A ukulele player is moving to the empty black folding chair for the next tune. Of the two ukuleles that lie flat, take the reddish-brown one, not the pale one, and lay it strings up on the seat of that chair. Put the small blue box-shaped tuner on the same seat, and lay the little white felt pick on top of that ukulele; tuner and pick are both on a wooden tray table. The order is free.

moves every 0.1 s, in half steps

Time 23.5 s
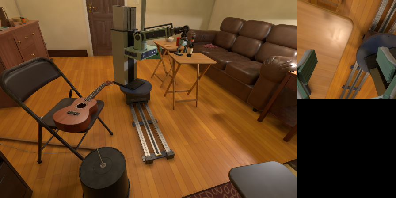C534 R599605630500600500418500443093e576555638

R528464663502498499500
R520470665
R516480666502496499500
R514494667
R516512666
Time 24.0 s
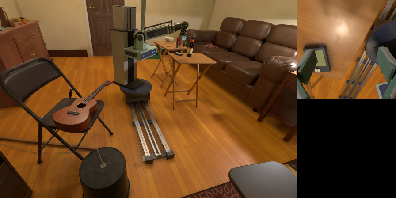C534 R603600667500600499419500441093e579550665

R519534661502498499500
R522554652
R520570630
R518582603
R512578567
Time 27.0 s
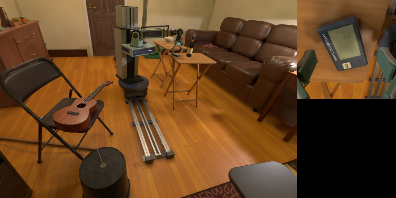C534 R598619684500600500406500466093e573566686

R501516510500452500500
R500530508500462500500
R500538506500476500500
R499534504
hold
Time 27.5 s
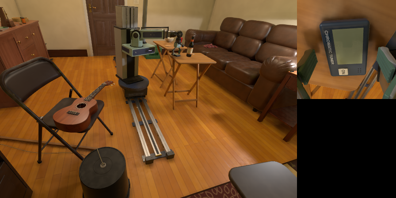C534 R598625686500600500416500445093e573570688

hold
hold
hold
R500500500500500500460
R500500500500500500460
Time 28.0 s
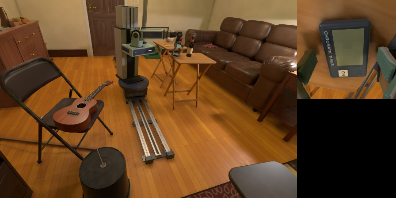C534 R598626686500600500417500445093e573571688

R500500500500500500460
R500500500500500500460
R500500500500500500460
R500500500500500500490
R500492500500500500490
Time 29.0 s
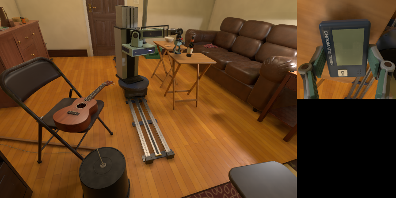C534 R598617683501600500417501445065e573565686

R490470451
hold
hold
R499498496
hold
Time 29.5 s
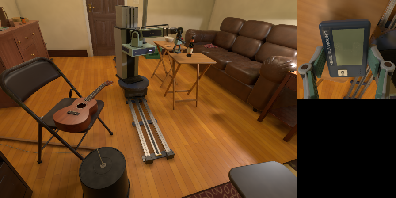C534 R596614677500600500417500445065e572562681

hold
R492498467500502500500
R481498430500504500500
R465498389500506500500
R451500364500506500500
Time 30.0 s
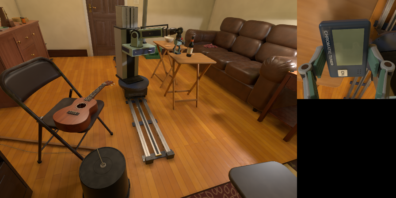C534 R594614668500600501416501446065e570562674

R439500351498508501500
R427498346498508501500
R415496348498508501500
R406494351498510501500
R397494355498510501500
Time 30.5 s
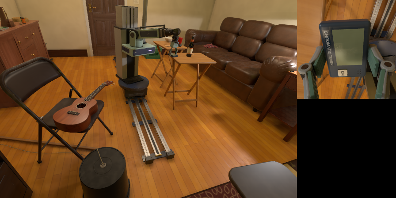C534 R580614637501600501413501451065e558561649

R389494360499510502500
R383496366499510502500
R380498369499512502500
R377500374498512501500
R374502377498512501500
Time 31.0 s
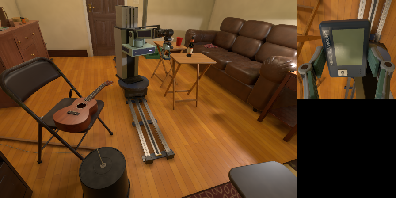C534 R554613607501600501409501459065e540561627

R370506380498512501500
R367508381499512502500
R365512384499512502500
R365514384499512502500
R364516386499512502500
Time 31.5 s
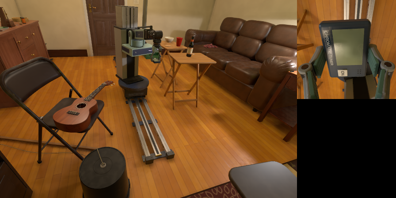C534 R527615583501600501406501467065e519562607

R363516389499512502500
R361518389499514502500
R361520391499514502500
R359522392499514502500
R360522393499512502500
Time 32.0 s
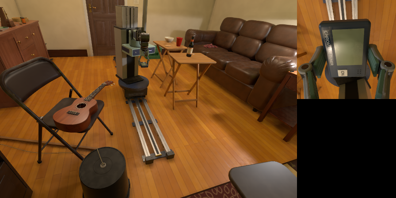C534 R499619560501600501403501476065e497565586

R358524394498512501500
R358524394498512501500
R359524396498512501500
R357526397499512502500
R357526398501514502500
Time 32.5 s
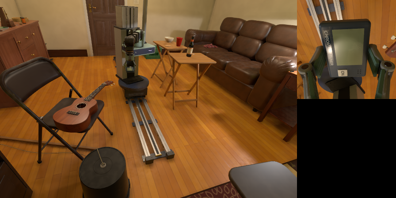C534 R473624540501600500401501483065e473569565

R356526401501514502500
R356526403501512502500
R354528403499512502500
R353528406498510501500
R352528408498510501500
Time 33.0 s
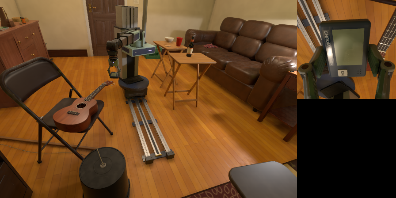C534 R440630518500600500400500493065e448573544

R352530408500510500500
R350530411501512502500
R349530413501512502500
R348530416498510501500
R346530418498508501500
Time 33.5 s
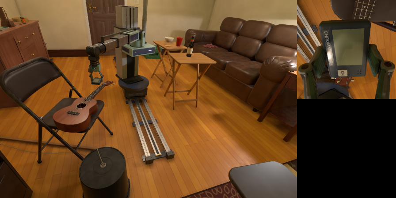C534 R413636501500600500400500500065e420579525

R345532421498508501500
R346534425501508502500
R345534427501508502500
R343536430500508500500
R345540433500508500500
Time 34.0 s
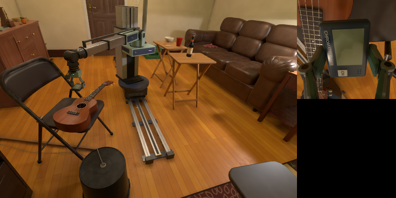C534 R378643484500600500400500506065e391585508

R355544439498506501500
R372548448
R403546462499504502500
R432542476
R465530487
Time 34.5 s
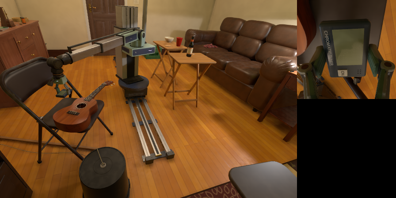C534 R356653474500600500400500509065e369593497

R484516494500500500500
hold
hold
hold
hold
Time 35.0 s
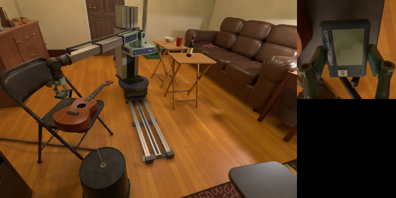C534 R355654474500600500400500509065e367595496

hold
hold
hold
hold
R494516500
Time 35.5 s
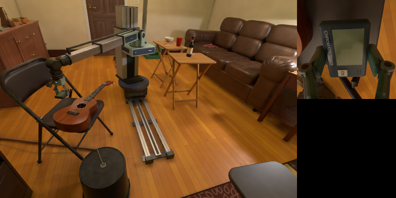C534 R355654474500600500400500509065e367595496

R487536498
R480564497
R480582496
R485590498
R491590498
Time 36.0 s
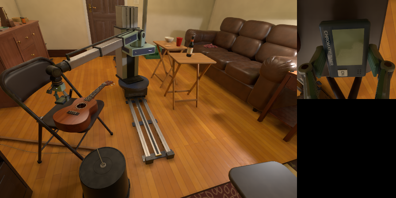C534 R351668474500600500400500509065e364607495

R496572499
R498556501
R500536500
R500522500
R500516500
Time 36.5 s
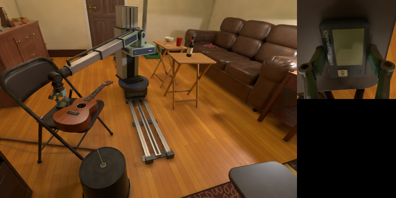C534 R351678473500600500400500509065e363617495

R500512500
hold
R500504500
hold
hold
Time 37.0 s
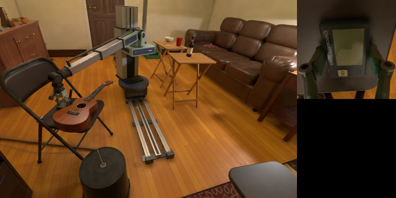C534 R351679473500600500400500509065e363618495

R500504500500500500515
hold
hold
hold
hold
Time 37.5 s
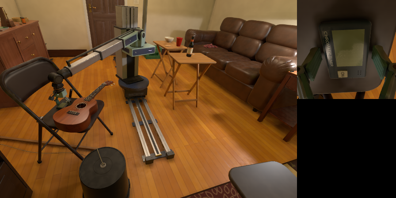C534 R351680473500600500400500509080e363619495

hold
R500492500
R502476501
R505454503
R509430508
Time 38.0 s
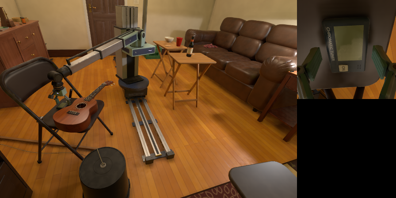C534 R351675474500600500400500509080e363616495

R519408515
R532390524
R550382535
R564390546
R571404550
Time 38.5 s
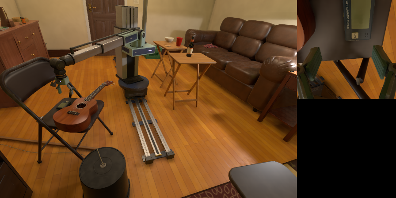C534 R360653480500600500400500509080e370596501

R566426547500498500500
R553450537
R531474520
R513488509
hold
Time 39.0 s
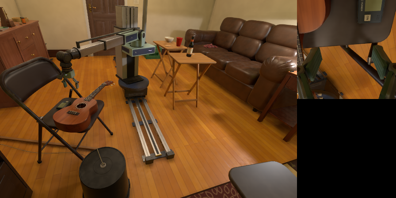C534 R368645486500600500400500508080e379587508

hold
hold
R528482517
R559464537502498499500
R603444565
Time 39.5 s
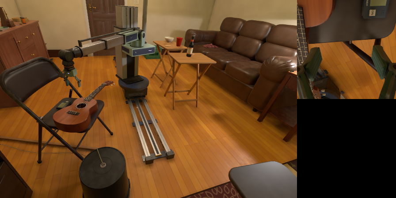C534 R371642488500600500400500508080e383585510

R633436584500496500500
R656436596500496500500
R669440600500494500500
R676450602
R680454601500494500500
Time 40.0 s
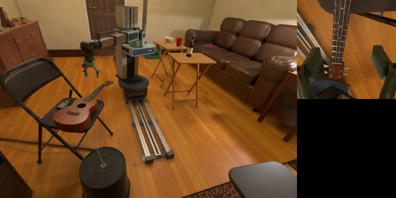C534 R406629509500600500400500505080e411574530

R682462600
R683466598502494499500
R683470598502494499500
R686474599501494498495
R686476599499494498500
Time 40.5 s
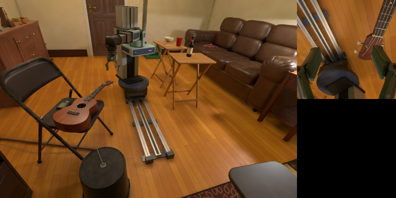C534 R440623528499600500400499501080e445568552

R686478599499494498491
R684480600499492498500
R685482602502492499497
R683484602502492499500
R683484604501494498497
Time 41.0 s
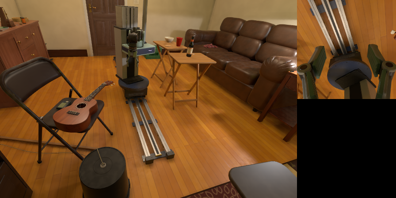C534 R478619549499600500400499496068e478565574

R682486607501494498500
R681486609499492498496
R679488612499492498500
R676488615499492498497
R675488619501494498500
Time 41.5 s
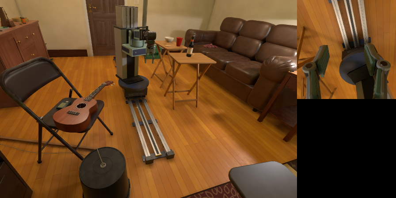C534 R518616574499600499400499490058e508563596

R672488624501492498496
R668488630501492498500
R663488635501492498497
R657488641502494499500
R651486649502494499496
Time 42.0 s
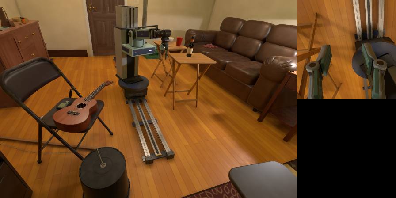C534 R551613602499600500401499485047e534561619

R642486656501494498500
R634486665501492498500
R624484672501492498500
R616484678502492499500
R607482683502494499500
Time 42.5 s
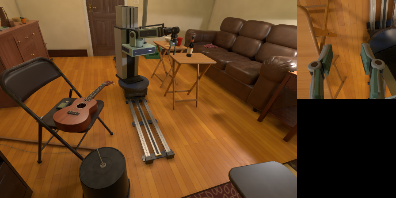C534 R577610637499600499402499480046e555559647

R601484687502494499497
R596484689501494498500
R592484692503494497500
R592484692504494499500
R596484690504494499500
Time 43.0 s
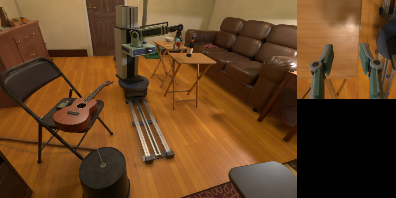C534 R596607676500600499403500476043e570556677

R607488685502494499500
R619490675
R644496653502496499500
R665502628502496499500
R689514594502494499500
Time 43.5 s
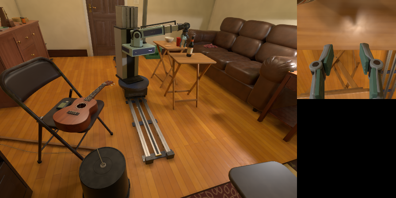C534 R622606709500600499404499473043e594554705

R698524564
R696542536502496499500
R678556516
R630566503
R582564496
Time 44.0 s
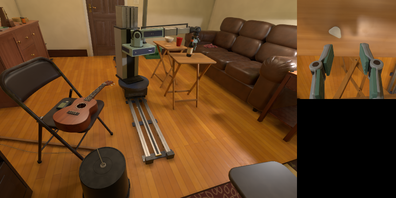C534 R656615715499600500404499471043e630560713

R541546496
hold
hold
hold
hold
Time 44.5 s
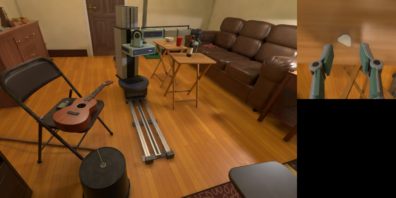C534 R660619715500600500404500470043e635565712

hold
R501504498
R501508498
R501512498500498500500
R501512498
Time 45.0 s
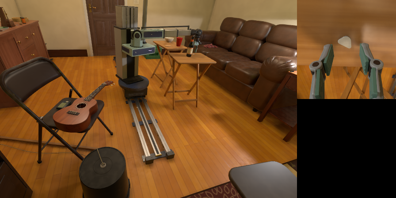C534 R660621715500600500405500470043e635566712

R503512497
R503510497
R504512499
R504512499
R502512499
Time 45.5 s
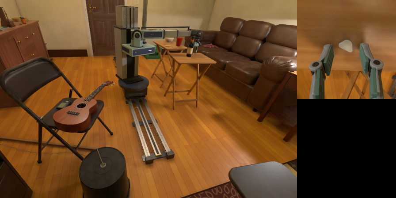C534 R661623714500600500405500470043e636568712

R502510499
R500510500
R500510500
R500512500
R500512500
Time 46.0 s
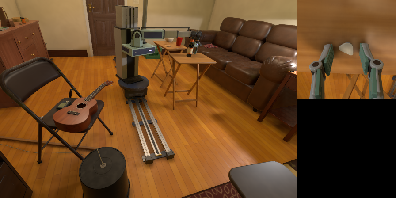C534 R661625714500600500405500470043e636570712

R500510500
R500510500
R500500500
hold
hold
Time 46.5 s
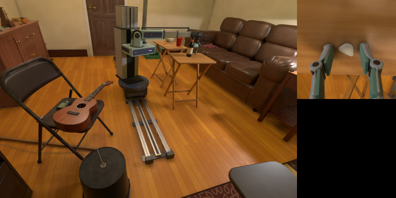C534 R661626714500600500405500470043e636570712

hold
hold
hold
R500500500500500500460
R500500500500498500460
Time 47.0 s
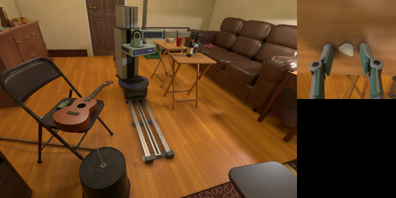C534 R661626714500600500405500470043e636570712

R500500500500498500460
R499500498500500500460
hold
hold
R500498500
